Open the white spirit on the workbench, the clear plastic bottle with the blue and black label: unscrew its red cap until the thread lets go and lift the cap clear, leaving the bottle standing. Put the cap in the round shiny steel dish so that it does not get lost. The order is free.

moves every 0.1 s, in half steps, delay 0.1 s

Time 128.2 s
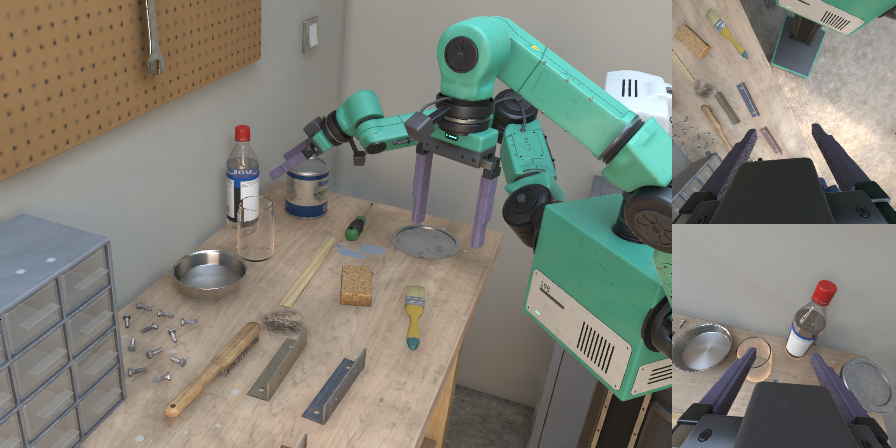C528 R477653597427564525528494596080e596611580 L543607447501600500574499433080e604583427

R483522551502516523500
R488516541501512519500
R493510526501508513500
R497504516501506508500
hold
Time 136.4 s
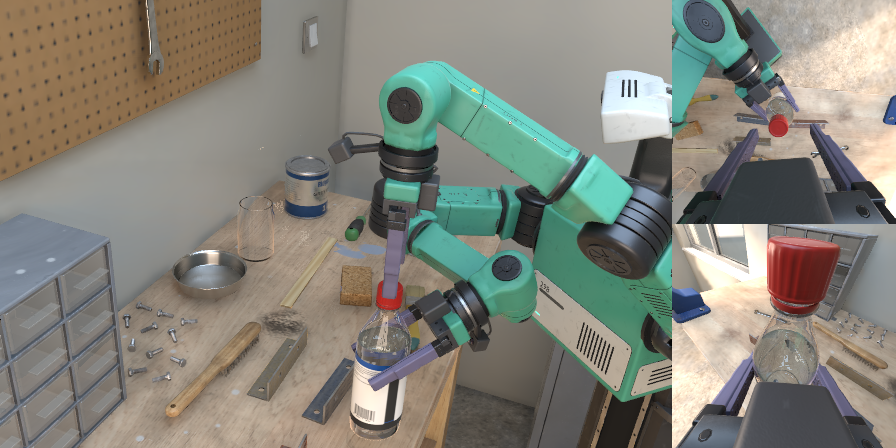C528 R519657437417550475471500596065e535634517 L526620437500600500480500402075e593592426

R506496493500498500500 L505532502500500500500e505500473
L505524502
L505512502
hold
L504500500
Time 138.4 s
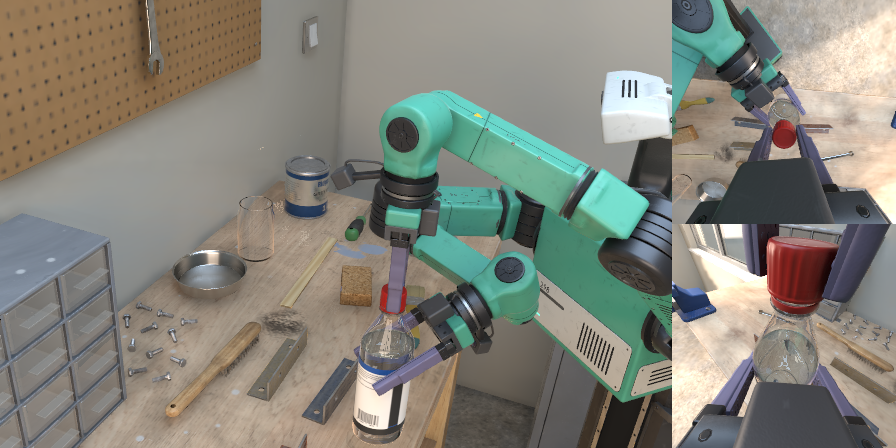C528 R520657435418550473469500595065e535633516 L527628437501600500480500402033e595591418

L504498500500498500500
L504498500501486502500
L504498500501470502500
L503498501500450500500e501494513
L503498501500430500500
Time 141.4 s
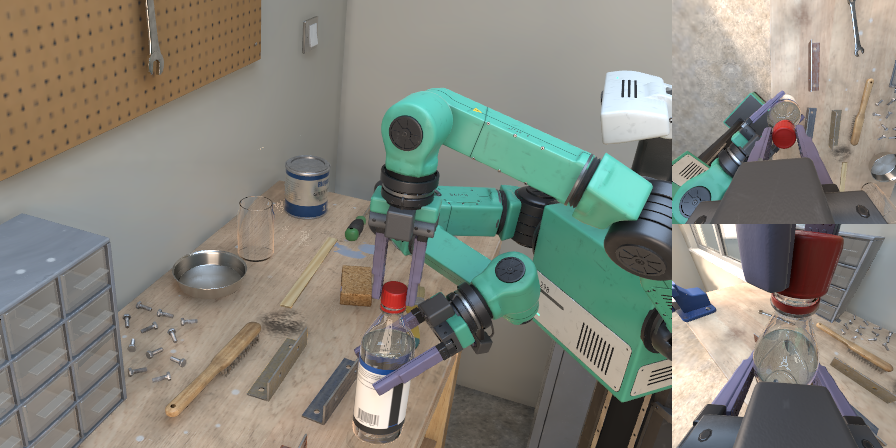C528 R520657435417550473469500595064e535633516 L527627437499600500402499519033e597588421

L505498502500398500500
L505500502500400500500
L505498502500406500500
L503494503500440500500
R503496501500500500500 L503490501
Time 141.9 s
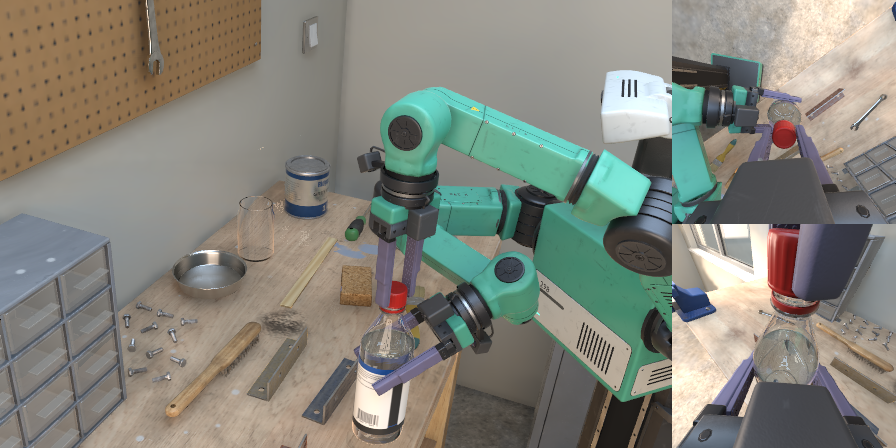C528 R520657435418550473469500595064e535633516 L527627437500600500427500432033e597588423

hold
L504496500
hold
hold
L504476500
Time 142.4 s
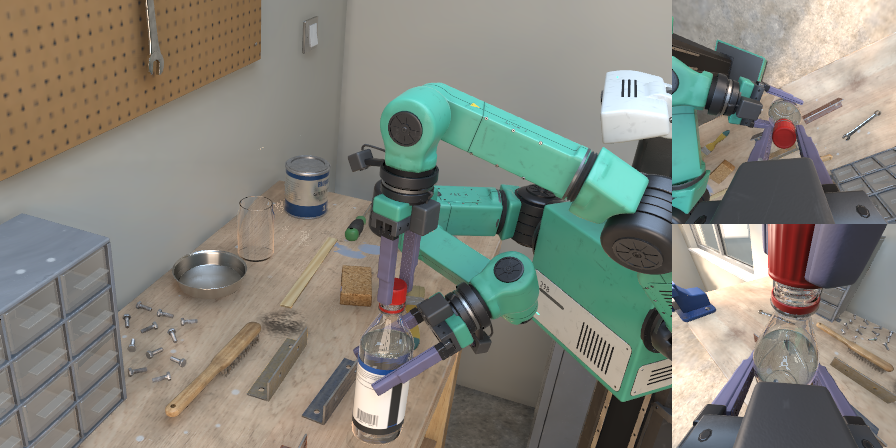C528 R520657435418550473469500595064e535633516 L527626437500600500433500426033e597588424

R504496500 L504458500
L504458500
R503496503 L504468500
R497496514500504500500 L504482500
R486496531500510500500
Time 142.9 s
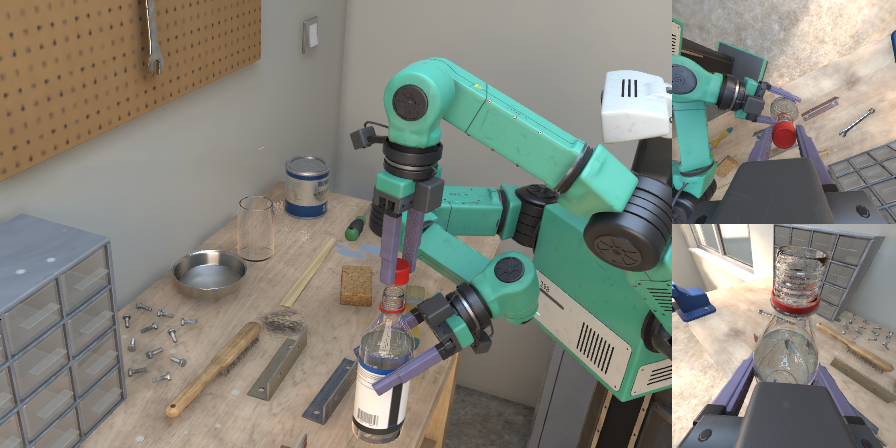C528 R520657435418550473469500595064e535633516 L527618437500600500433500426033e594590429

R473496557500520500500
R463496583500526500500 L504500500500506500500
R455496596500530500500e501502559 L503500503500540500500
R453496601500534500500e503502559 L503500503500578500500
R453496601500536500500e506504555 L504500500500596500500
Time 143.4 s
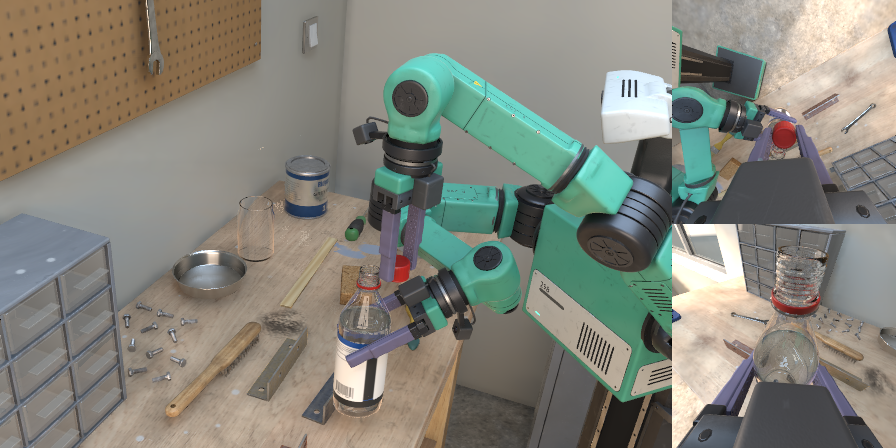C528 R511657452414550488487500599064e535635527 L527617437500600500424500435033e593591430

R453496601500534500500e511504558 L506498498501598502500
R453496601501534502500e512500560 L507498497501598502500
R455494602501534502500e517500556 L506498500500598500500
R460494603500532500500e519502555 L506500500500598500500e494508500
R462496602500530500500e521502556 L504500500500598500500
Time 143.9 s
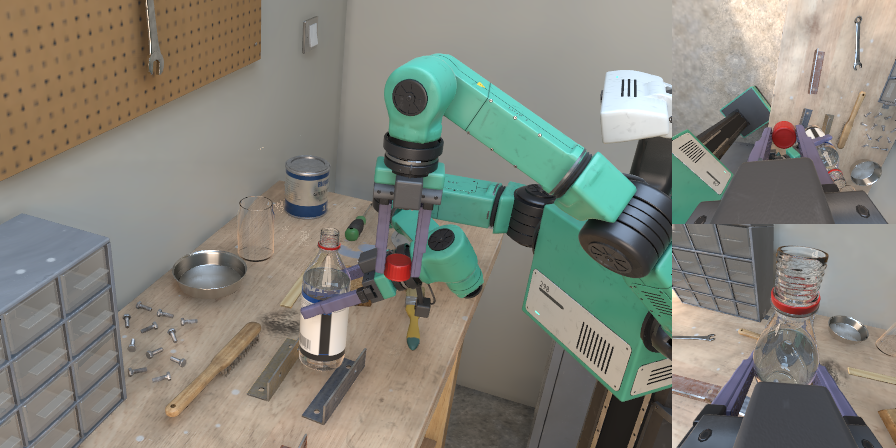C528 R497657480415550516518500598064e538635543 L527617437500600500402500520033e593591427

R464496603500528500500e528502556 L506498498500598500500e496504501
R469494604500524500500e532502556 L506500500500598500500e499500503
R475494604500522500500e537500559 L506500500500600500500
R480494604501520502500 L506498498500600500500e498506505
R484494604503516501500 L506498498500598500500
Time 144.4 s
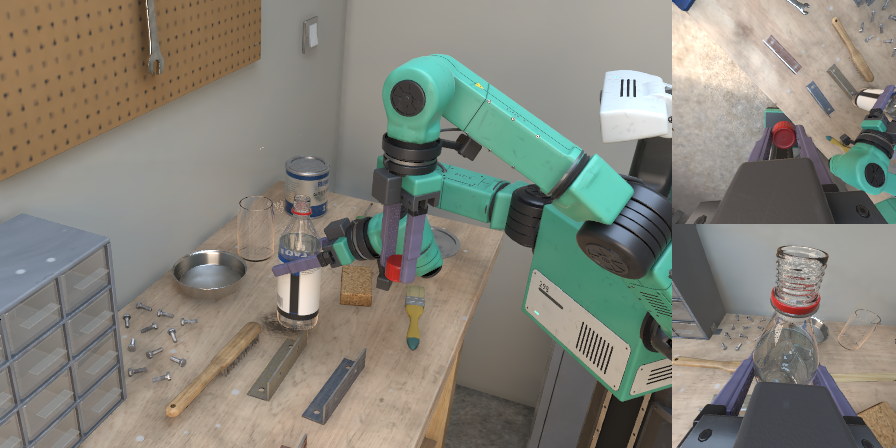C528 R487657509421550536542500591064e547636559 L527617437500600500458500591033e592592427

R487496606502512499500 L506498498500598500500e500502504
R491496606500510500500 L506500498500598500500e502502506
R497494606500508500500 L504500500501592502500e501502504
R503494604 L491510510501562508500
R505494603 L474520521503528514500
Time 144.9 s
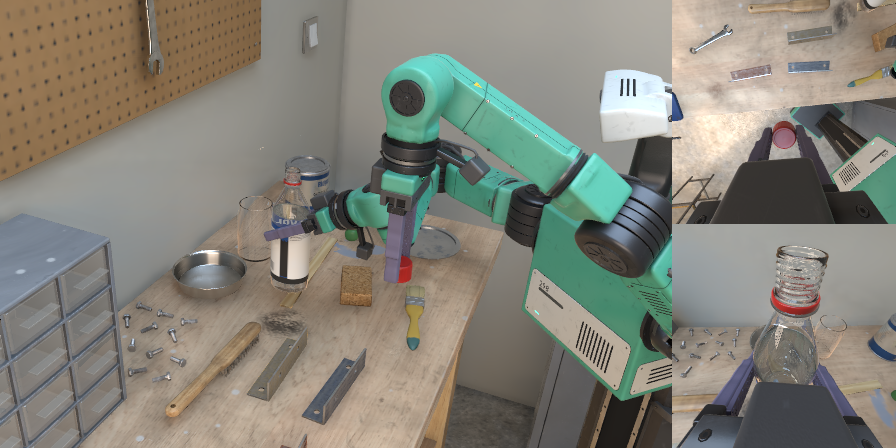C528 R482657538426550545552500586064e563637575 L527617438500600500546500589033e592592427

R509494603 L453534535506514521500
R511494603500496500500 L436544546509514529500
R515494601500494500500e592506523 L430548552510516532500e496506484
R518494602500494500500e589510513 L427548556510518532500e493510492
R518494602500492500500e579508506 L427548556510518532500e487516494
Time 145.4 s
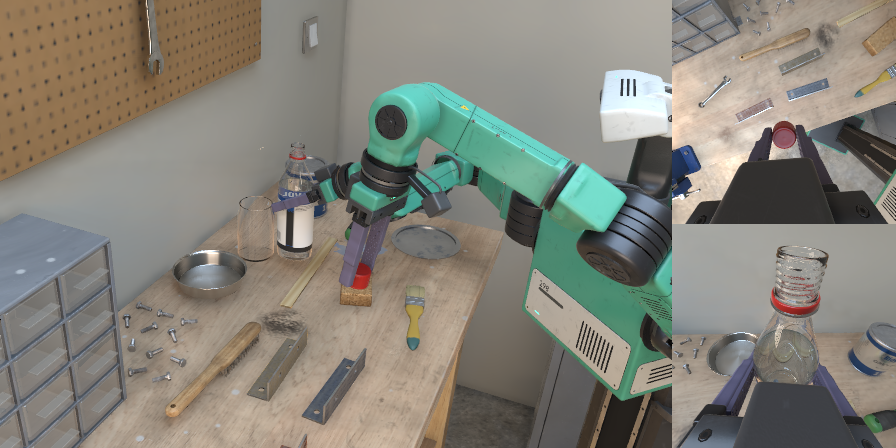C528 R483657567425550543550500587064e588637585 L512627448481598507562507578033e592593423

R516496603502492499500e568506500 L426550554511518534500e485520493
R512496600503492501500 L424548554511518534500e481524496
R505496599501494502500 L427548556513516534500e475528503
R485498596500494500500 L427548556512516532500e473534508
R462502587500494500500 L427546556510518532500e471542513
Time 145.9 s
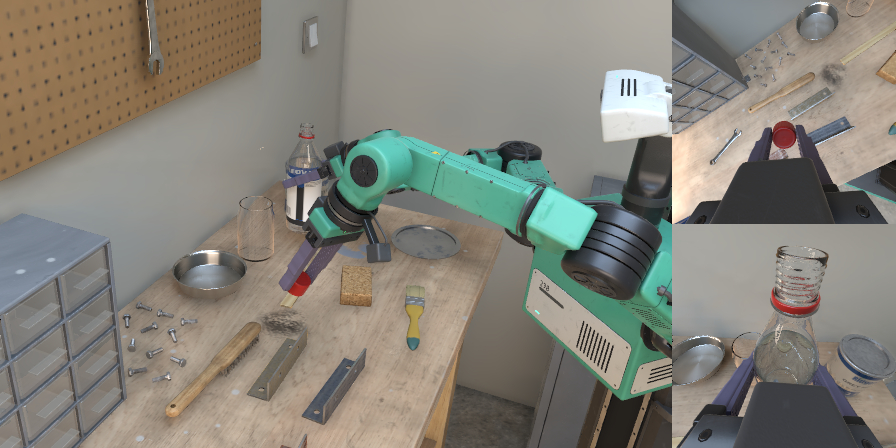C528 R486657596422550537543500590064e605639585 L492641464456587521571520568033e587599423

R438506568 L429544555510516532500e470546516
R419510550 L433542549509514531500e471550520
R408510533500500500500 L445534540508512527500e474548523
R406512523 L460524530508510521500e481544522
R413512518 L477514519506508515500e483534517
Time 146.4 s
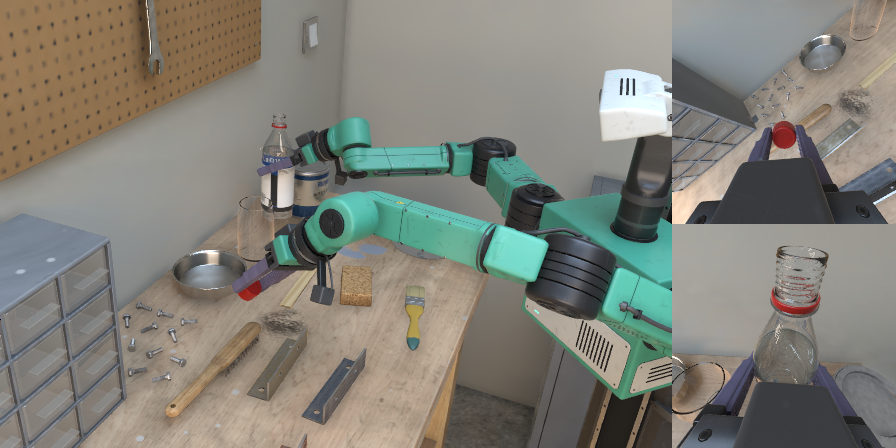C528 R467661615421550535540500592064e589637585 L473653478439571535573534559033e579611428

R424510514 L489506511504504509500e490522514
R451516506 L499500503
R478524498
R495524493
R501520491
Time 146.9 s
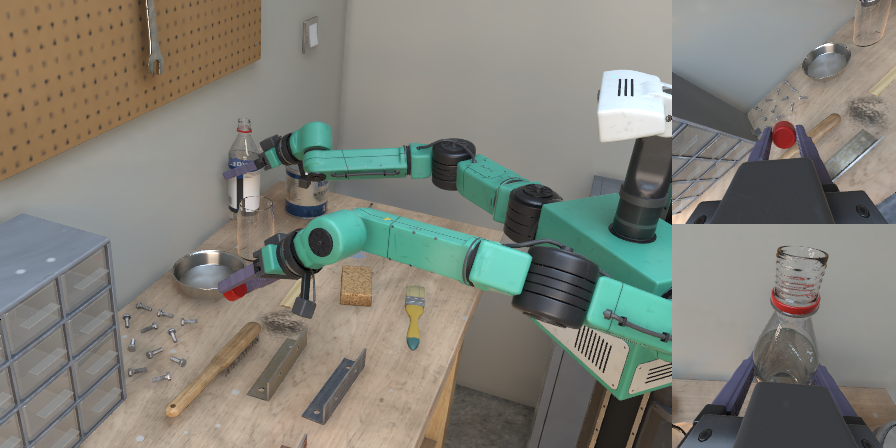C528 R450667620421550535540500592064e570637579 L468656481435565539573538557033e577615430

R503514492
R502506495
hold
hold
hold
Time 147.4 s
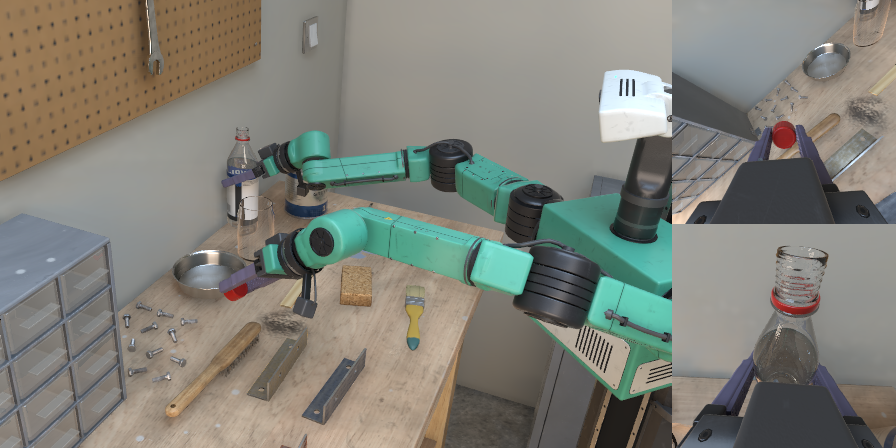C528 R449671620421550535540500592064e569638578 L468656481435565539573538557033e577615430

hold
hold
hold
L507498495
hold
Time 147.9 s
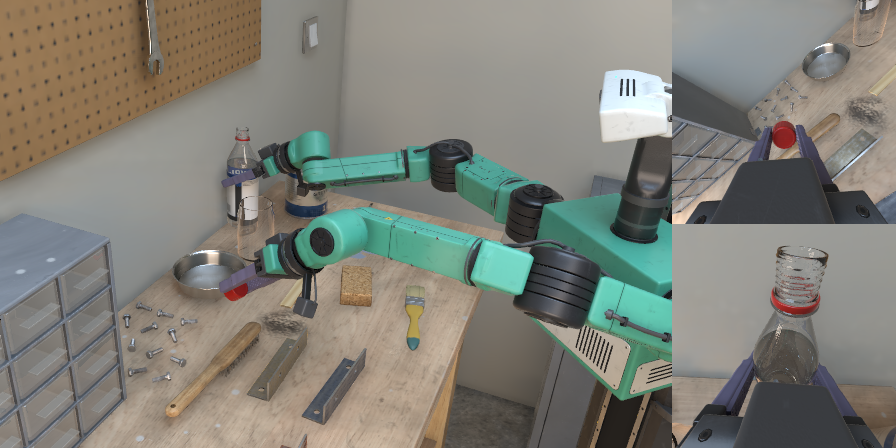C528 R449671620421550535540500592064e569638578 L468656481435565539573538557033e577615430

hold
hold
R504494499
hold
hold
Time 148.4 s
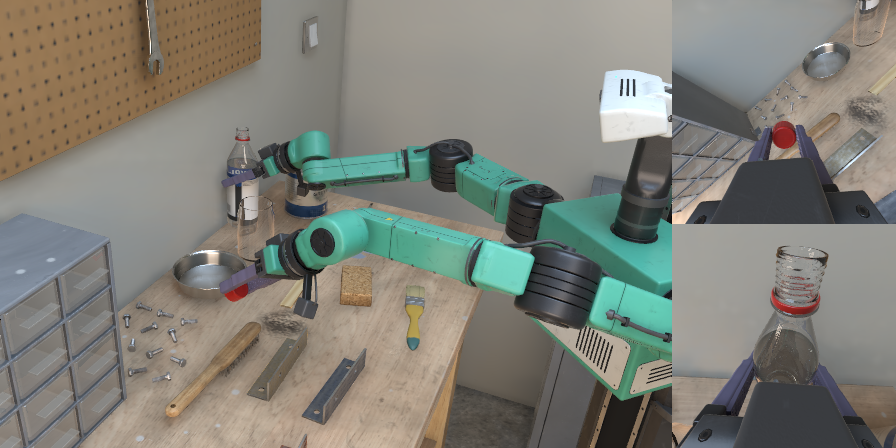C528 R449671620421550535540500592064e569638578 L469656481435565539573538557033e577615429

hold
hold
hold
hold
hold
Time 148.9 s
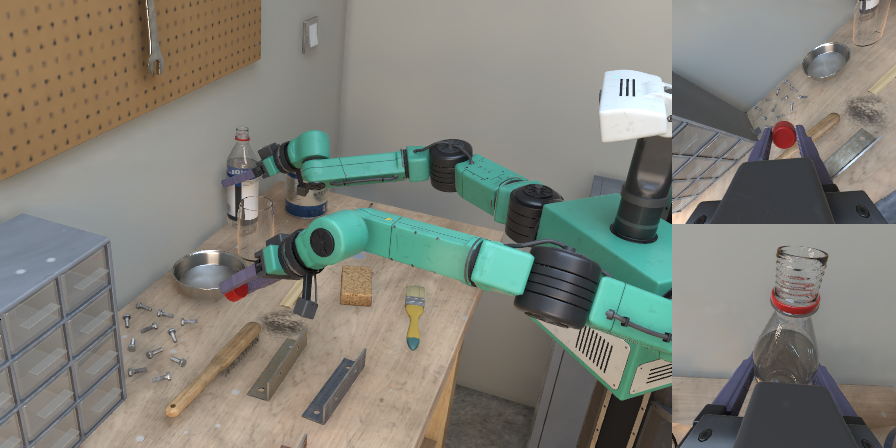C528 R449671620421550535540500592064e569638578 L468656481435565539573538557033e577615429

R506496498500500500516
hold
hold
hold
R505498496
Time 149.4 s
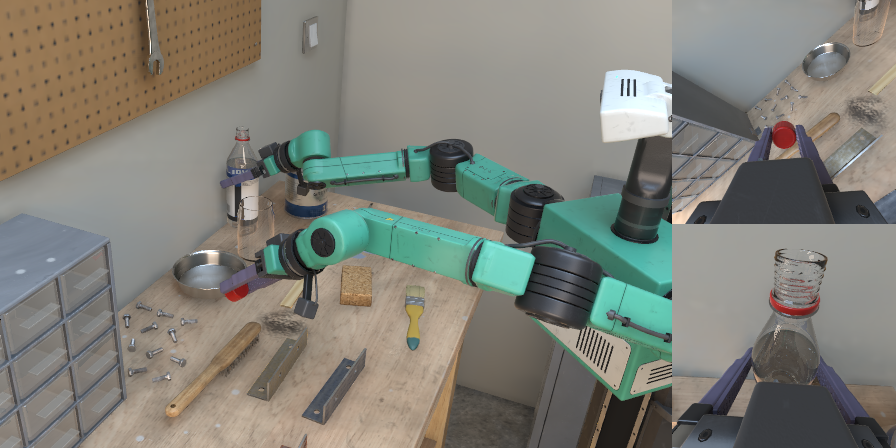C528 R449671620421550535540500592080e569638578 L469656481435565539573538557033e577615429

R516492492
R533482485
R553468476
R566458471
R570454465501498502500
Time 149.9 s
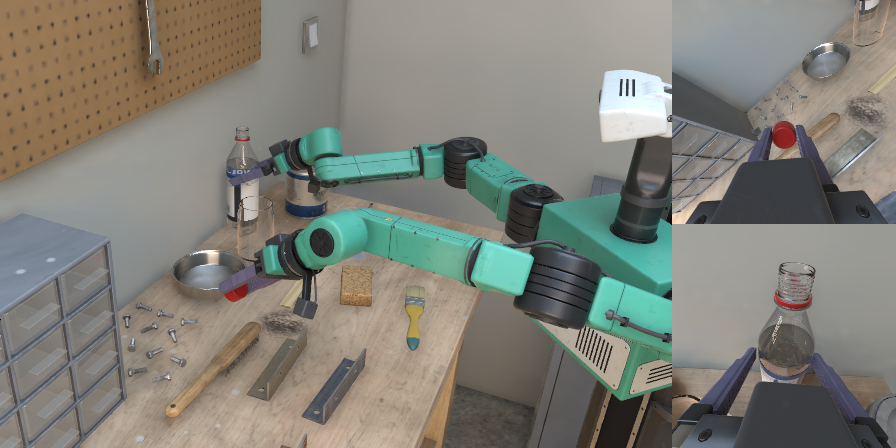C528 R457667616421550535540500591080e577637582 L469656481435565539573538557033e577615429

R561458453501496502500
R538470430502490506500
R515480409502484510500
R499490396502480512500e515512501 Le499504503
R492492390503476514500e504514500
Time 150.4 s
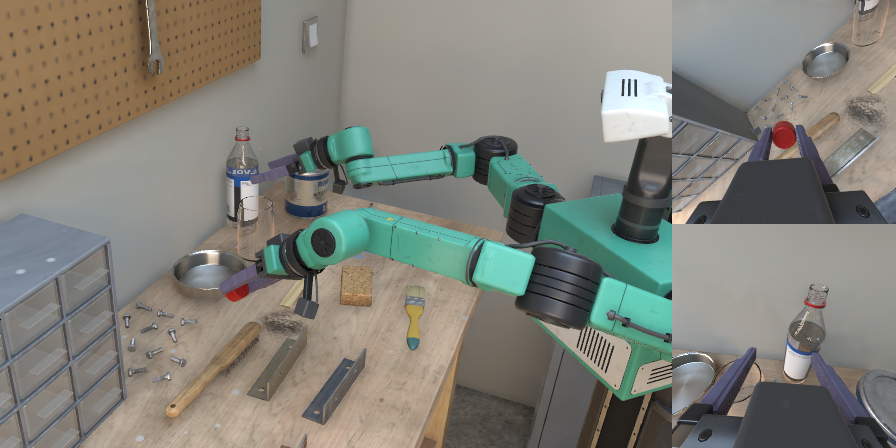C528 R468658598415545529533501595080e592637585 L469656481435565539573538557033e577615430

R490494388504476516500e497514499
R492494388504478516500
R496492388506478515500
R503494390509478514500
R509494389512478515500
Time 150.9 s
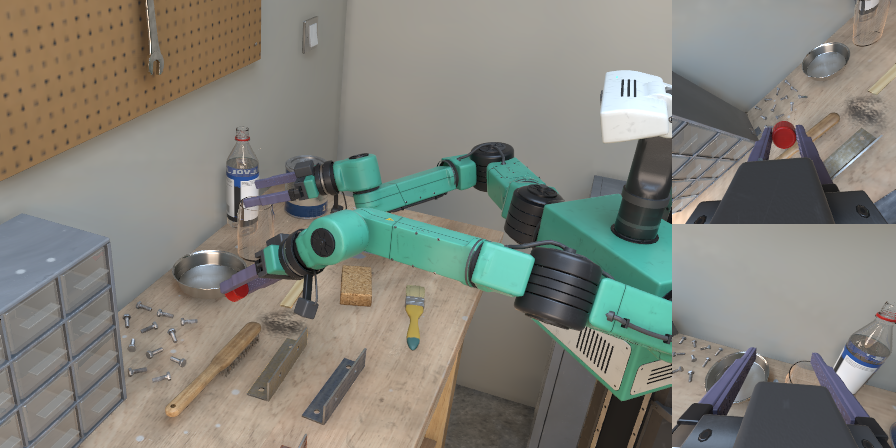C528 R465657568406531512513499599080e592640585 L469656481435565539573538557033e577615429

R514492390515478516500
R519492392518478514500
R523494393520478514500
R529494395523480515500e474504495
R534494397527482513500e472506494
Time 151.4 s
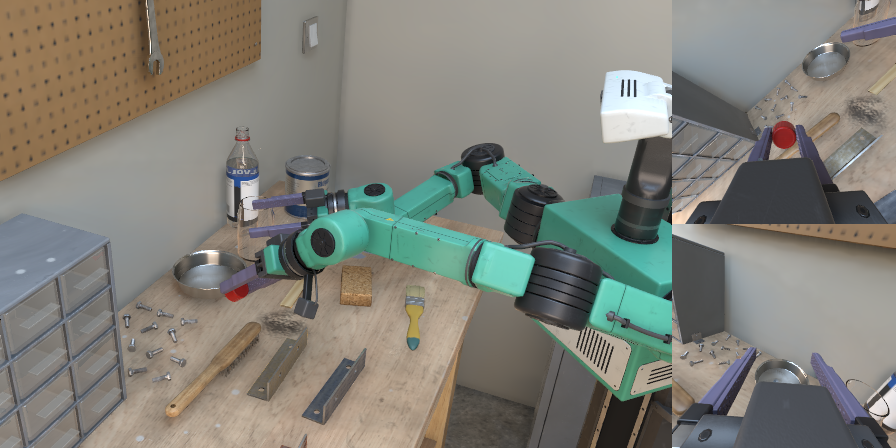C528 R470656539402517497494483598080e588641584 L469656481435565539573538557033e577615429

R538492398529482515500
R538492398527482515500
R538496398527482513500
R539496395528482513500
R539494395529482515500
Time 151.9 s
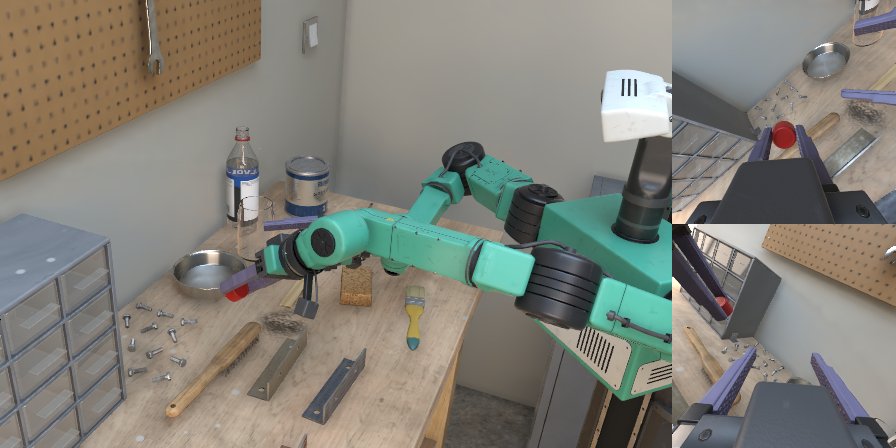C528 R479655511401507484483457588080e578641582 L469656481435565539573538557033e577615429

R536494398527482515500
R523496408524484512500
R502496422519488510500
R478496442513492506500 L504498499500502500500
R459498460508496503500
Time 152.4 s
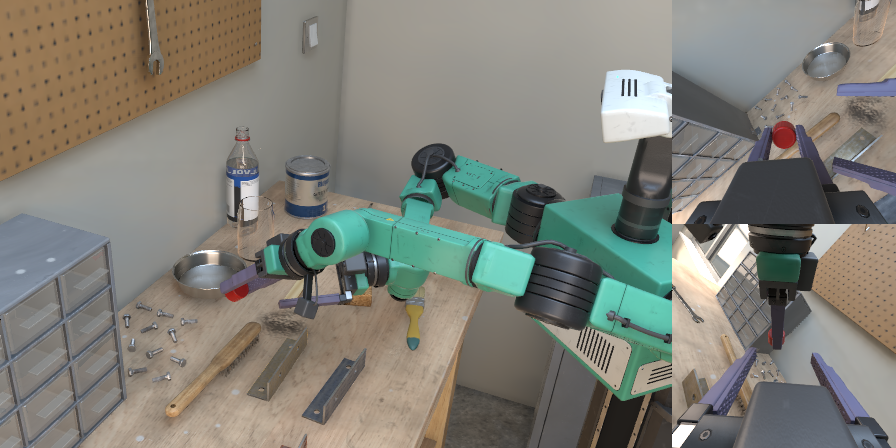C528 R484654486404500472478436574080e561640573 L469656481435565539573538557033e577615430

R449498472 L504498500
R449498479e470490473
R458496486e476488477
R469496491
R481498494
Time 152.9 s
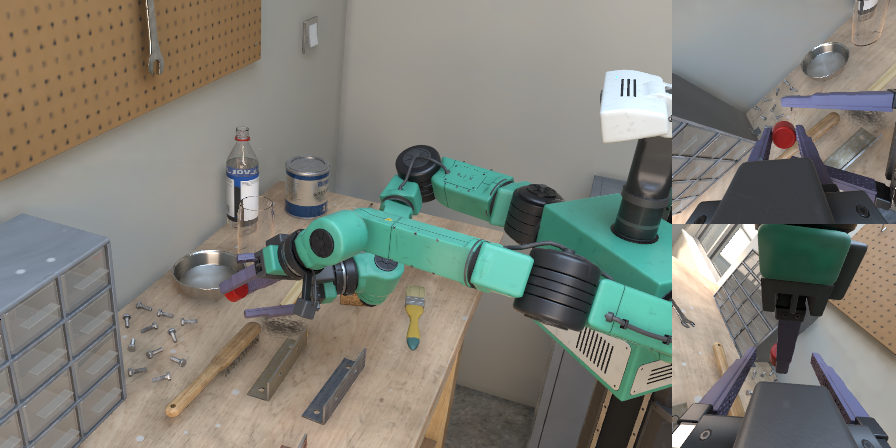C528 R471654480404500471478434572080e552638565 L469656481436566540573538557033e577615430

R492498497
R499498498
hold
hold
R502498499500500500460
R503500497500500500460
